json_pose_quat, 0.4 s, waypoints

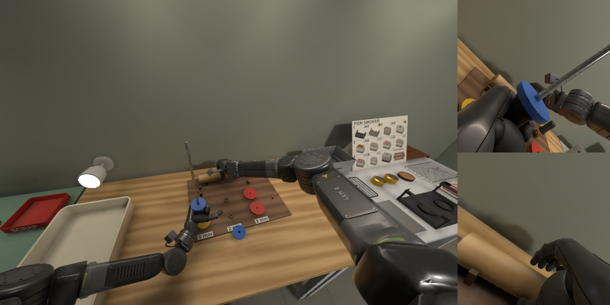R 681 -137 51, 26 9 -96, 97 1 26, 56, tips 16 15 125, 21 84 126, 4 87 125, -13 90 122, -27 91 108. L 448 -63 132, 27 -96 6, -96 -27 -2, 12, tips 7 -4 123, 20 -28 77, 5 -33 71, -9 -31 67, -19 -30 65. Base. Head -15 36. Camera 81 -23 647, 78 -21 -59, -26 -97 0
{"right": {"position": [0.681, -0.137, 0.051], "rotation": [0.061, 0.692, 0.709, 0.124], "gripper": 0.056, "thumb": [0.016, 0.015, 0.125], "index": [0.021, 0.084, 0.126], "middle": [0.004, 0.087, 0.125], "ring": [-0.013, 0.090, 0.122], "little": [-0.027, 0.091, 0.108]}, "left": {"position": [0.448, -0.063, 0.132], "rotation": [0.435, 0.542, -0.421, 0.583], "gripper": 0.012, "thumb": [0.007, -0.004, 0.123], "index": [0.020, -0.028, 0.077], "middle": [0.005, -0.033, 0.071], "ring": [-0.009, -0.031, 0.067], "little": [-0.019, -0.030, 0.065]}, "base": [0.000, 0.000, 0.000], "head": [-0.260, 0.628]}

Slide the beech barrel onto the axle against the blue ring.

{"right": {"position": [0.685, -0.136, 0.041], "gripper": 0.070, "thumb": [0.015, 0.004, 0.124], "index": [0.021, 0.089, 0.126], "middle": [0.004, 0.089, 0.126], "little": [-0.027, 0.092, 0.109]}, "left": {"rotation": [0.434, 0.542, -0.422, 0.583], "gripper": 0.013, "thumb": [0.006, -0.004, 0.123], "index": [0.020, -0.028, 0.078], "middle": [0.005, -0.034, 0.068], "ring": [-0.010, -0.031, 0.065], "little": [-0.017, -0.030, 0.063]}}
